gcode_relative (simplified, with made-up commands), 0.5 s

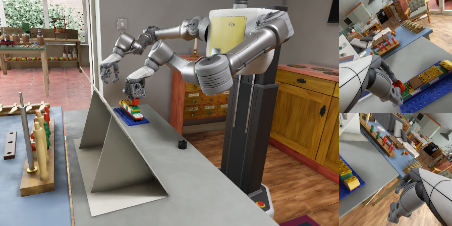R 549 -380 114, 0 0 -100, 98 20 0, 15, tips 16 29 122, 18 72 123, 7 47 80, -11 44 71. L 541 -95 102, -1 -5 -100, -100 6 0, 6, tips 17 -35 122, 18 -65 124, 7 -48 68, -11 -46 60. Base. Camera 985 863 414, -52 -79 -33, -85 53 5

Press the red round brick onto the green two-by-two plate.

T1 G91 G1 X0.0 Y0.0 Z0.0 A0.0 B0.0 C0.0 S14.6
T2 G91 G1 X-0.7 Y1.9 Z-8.4 A-0.2 B-1.5 C2.5 S0.0
